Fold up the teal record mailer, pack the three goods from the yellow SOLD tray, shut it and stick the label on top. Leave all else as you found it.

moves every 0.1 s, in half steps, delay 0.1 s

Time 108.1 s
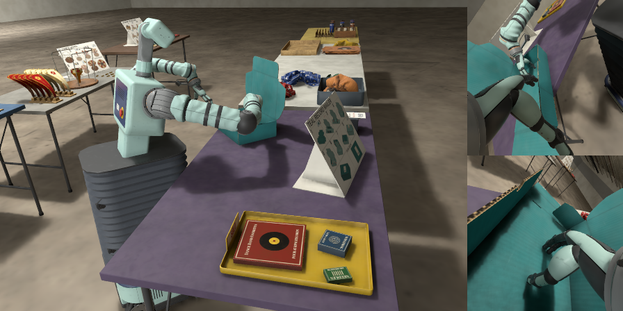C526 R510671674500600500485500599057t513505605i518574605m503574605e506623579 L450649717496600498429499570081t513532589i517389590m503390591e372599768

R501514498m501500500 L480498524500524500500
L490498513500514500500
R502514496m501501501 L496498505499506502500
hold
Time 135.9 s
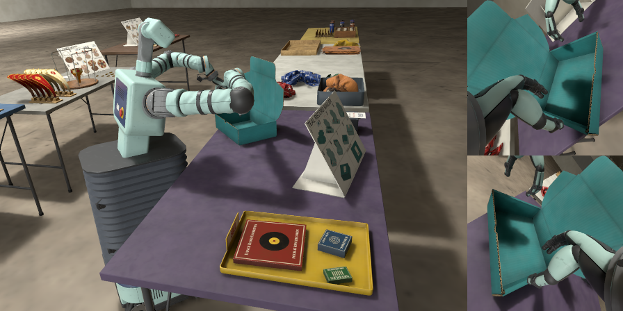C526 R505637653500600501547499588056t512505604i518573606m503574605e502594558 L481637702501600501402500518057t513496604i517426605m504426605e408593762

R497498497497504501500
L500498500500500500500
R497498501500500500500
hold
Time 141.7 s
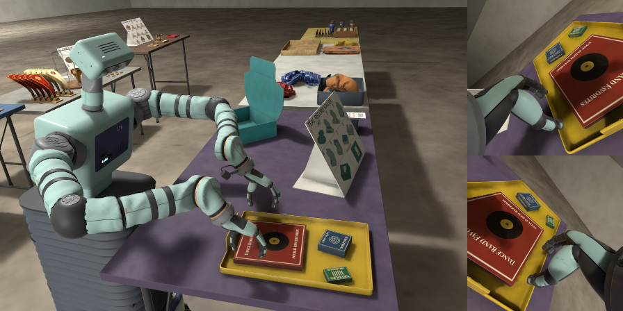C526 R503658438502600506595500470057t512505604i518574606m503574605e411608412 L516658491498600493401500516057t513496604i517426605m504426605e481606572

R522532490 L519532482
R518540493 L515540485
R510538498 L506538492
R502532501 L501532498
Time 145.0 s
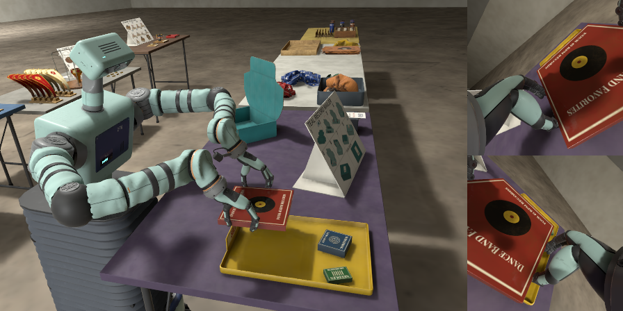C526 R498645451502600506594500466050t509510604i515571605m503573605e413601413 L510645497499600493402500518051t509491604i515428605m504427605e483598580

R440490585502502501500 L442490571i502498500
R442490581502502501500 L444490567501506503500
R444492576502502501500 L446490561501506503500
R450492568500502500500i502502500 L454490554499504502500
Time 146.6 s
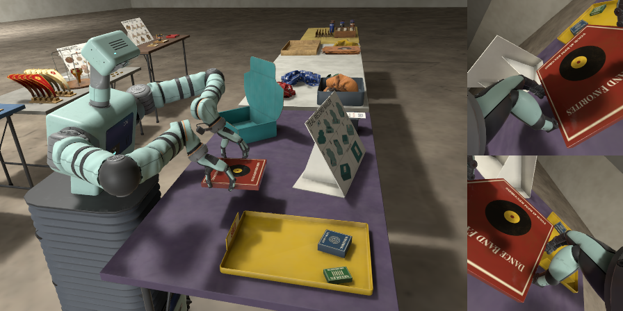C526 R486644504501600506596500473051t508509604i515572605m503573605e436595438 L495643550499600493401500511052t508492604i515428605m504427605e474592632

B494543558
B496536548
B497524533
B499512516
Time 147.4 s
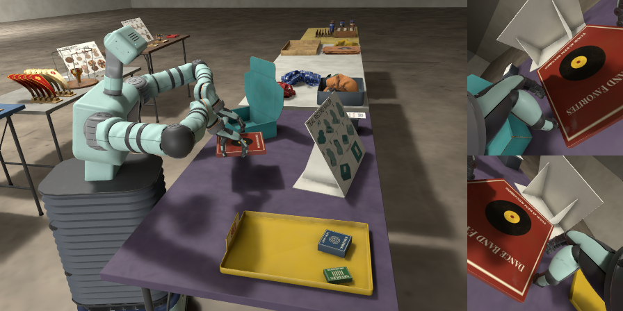C526 R495643555500600507600500495051t508509604i515572605m503573605e461595481 L493643602501600494401500488052t508492604i515428605m504427605e455592678

B514542559
B516547566
B517549569
B516548568
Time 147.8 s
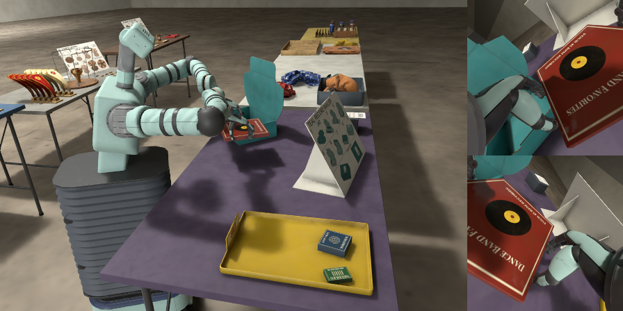C526 R502644598499600506599500513051t508509604i515572605m503573605e481595517 L492644644502600493404500471052t508492604i515428605m504427605e441592710

B515545564
B513540556
R493494501 B510531544
B507521529
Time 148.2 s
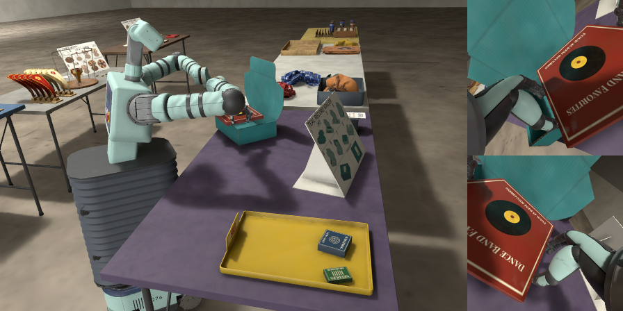C526 R500643644498600506595500531051t508509604i515572605m503573605e496595560 L482644687503600493412500453052t508492604i515428605m504427605e419592741

B504510514
hold
hold
hold
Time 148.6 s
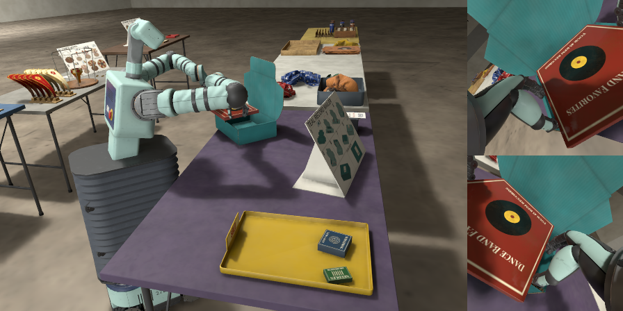C526 R498643656498600506593500537051t508509604i515572605m503573605e498595572 L477643699504600494414500448052t508492604i515428605m504427605e412592749

hold
hold
hold
hold
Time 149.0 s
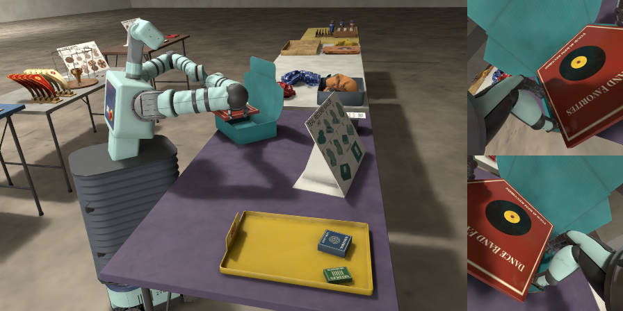C526 R498643656497600506593500537051t508509604i515572605m503573605e498595572 L477643698503600494414500449052t508492604i515428605m504427605e412592750

hold
hold
hold
hold
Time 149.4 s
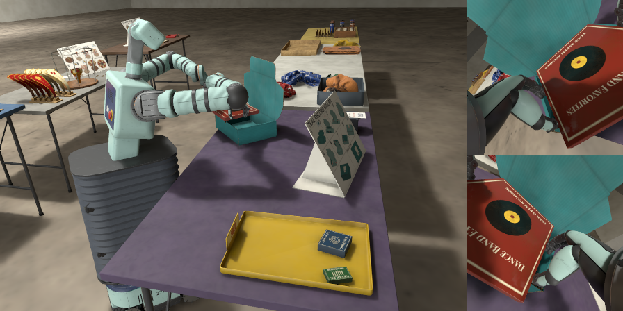C526 R498643656497600506593500537051t508509604i515572605m503573605e498595572 L477643698503600494414500449052t508492604i515428605m504427605e412592749

hold
R516500509 L522500501500502500500
R538506517502500501500 L545506507
R546512519502502501500 L554512511500504500500
R544514520 L552514510
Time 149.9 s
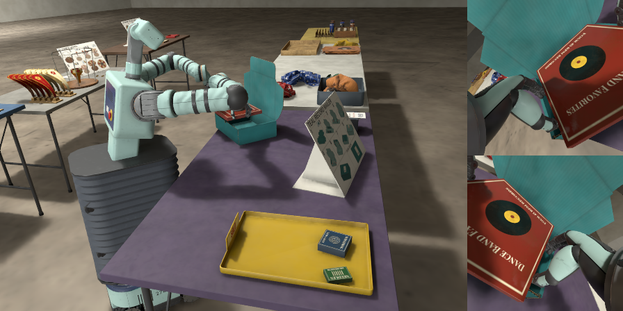C526 R503644657497600506593501536052t508509604i515572605m503573605e498597573 L482644700503600494414499449052t508492604i515428605m504427605e414594749

R528516515501500498500 L535516505
R509520509 L515520500
R499524506 L504526495
R498532505 L501532494
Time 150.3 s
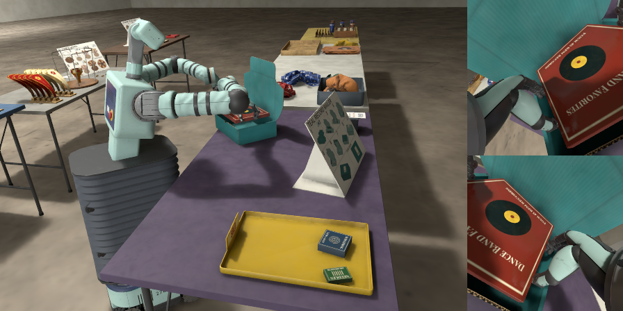C526 R510649660497600506594501535052t508509604i515572605m503573605e499601574 L490649702502600494413499450053t508492604i515427605m504427605e416598747

R496540505 L501540494
R494546504 L501546494
R494548504 L499548493
R494548504 L499550493
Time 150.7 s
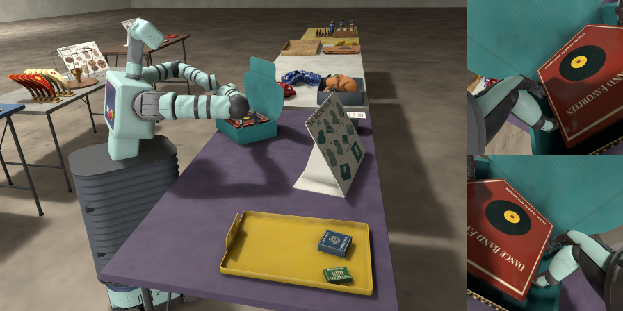C526 R511660660497600506594500535052t508509604i515572605m503573605e498609574 L491660702503600494413499450053t508492604i515427605m504427605e417606747

R494542504 L499542493
R494532504 L499530493
R494520504 L499520493
R494514504 L499514493
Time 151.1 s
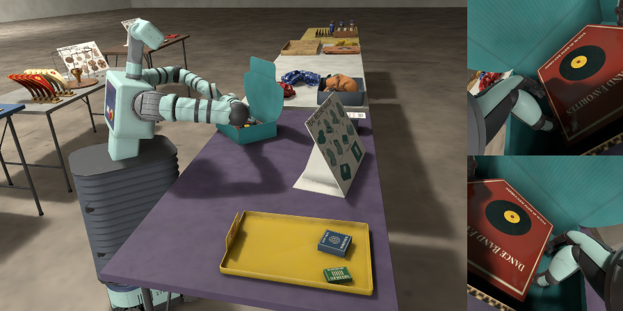C526 R511669660497600506594500535052t508509604i515572605m503573605e498614575 L491669702503600494413499450053t508492604i515427605m504427605e417612746

R494506504 L499508493
L499500493
hold
hold
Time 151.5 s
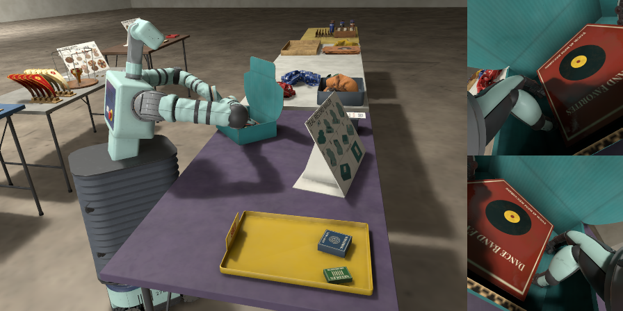C526 R510671660498600506594500535052t508508604i515573605m503573605e498615575 L490671702503600494413500450053t508492604i515427605m504427605e417613746

R498498499498498499500 L496496498502502501500
R501496494495498498500 L494496504505502502500
R501496492495500498500 L494496508507500503500
R502494490495500498500t502498500 L494492508505500502500
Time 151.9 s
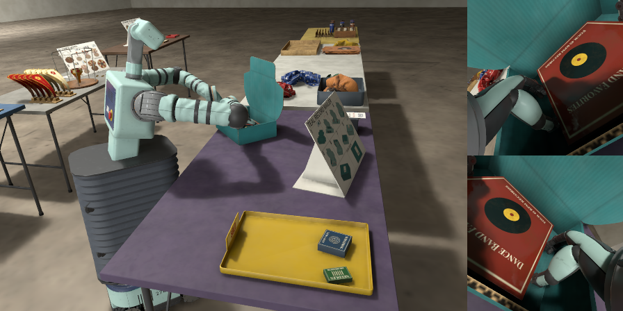C526 R511671659499600504593500536053t511507604i517573605m504573605e498614575 L490671703502600496413500450054t511493604i517427605m504427605e417612746

R501480492495500498500 L495480506504500502500t501502500m500499500
R500462496496500498500t500498500i501501500m500501500 L495464502504500502500
R500442496 L495442502
R501424494498500499500 L496424505502500501500
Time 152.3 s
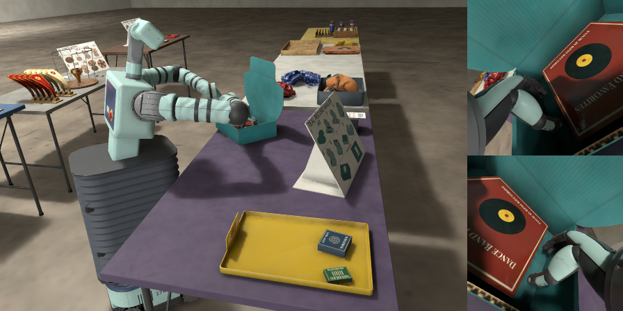C526 R512666657500600501593500536056t512505604i518574605m504574605e498612574 L489666705500600499413500450056t513495604i517426605m504426605e417609746

R501412494 L496412505
R498410495 L497410503e497442501
R497430497500496500500 L496428500499504502500
R495454496500490500500 L494454499500510500500
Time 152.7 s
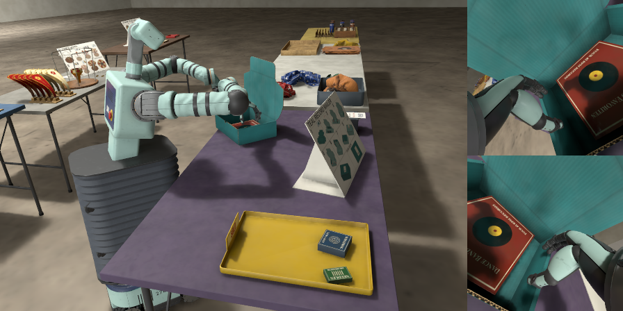C526 R512646656500600500593499537057t512505604i518574605m504574605e498599572 L488646706500600500412500452057t513495604i517426605m504426605e415596748

R492468494500480500500 L490470498500520500500
R487474494500472500500 L487474494500528500500
R485478493500468500500 L485478493500532500500
R484482493500464500500 L485482493500536500500
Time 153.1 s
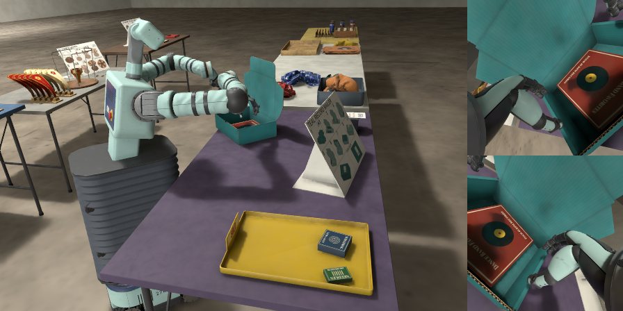C526 R510641655500600500586499551057t512505604i518574605m504574605e498598569 L487642705500600500406500466057t513495604i517426605m504426605e412594750

R484486493500464500500 L484486493500536500500
R485488493500464500500 L484488493500536500500
R485488493499464502500 L485488493500536500500
R484488491499466502500 L485488493500534500500
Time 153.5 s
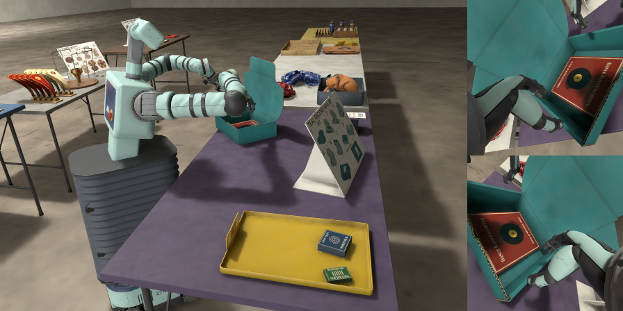C526 R507639654500600500566500575057t512505604i518574605m504574605e496599561 L483639703500600500400500497057t513495604i517426605m504426605e405596754

R485488493500470500500 L485488493500532500500
R487488494500472500500 L485488493499528502500
R491492496500482500500 L491492496499516502500
L496496500500506500500
